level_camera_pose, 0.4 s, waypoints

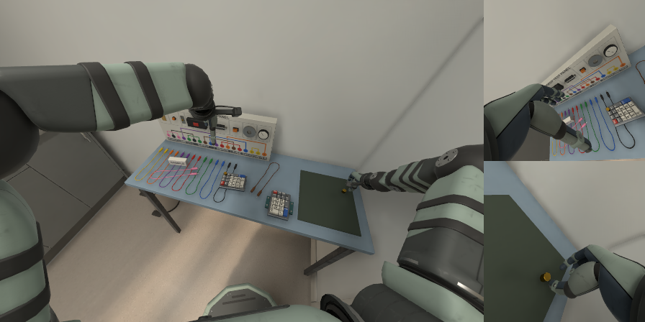R 497 629 422, 0 100 1, 28 -1 96, 14, tips 13 20 104, 13 58 105, 5 36 62, -8 34 55. L -94 324 429, 0 100 0, 13 0 -99, 81, tips 13 10 103, 18 -89 104, 3 -89 105, -11 -90 102. Base. Camera 684, 0 73 68, 100 0 0
R624657356500600501528499596014t500500500i500500500m500500500r500500500 L476581357500600500513500401081t500500500i500500500m500500500r500500500 B500500500

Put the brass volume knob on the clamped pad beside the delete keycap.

R624666356500600501528499596014r500500499
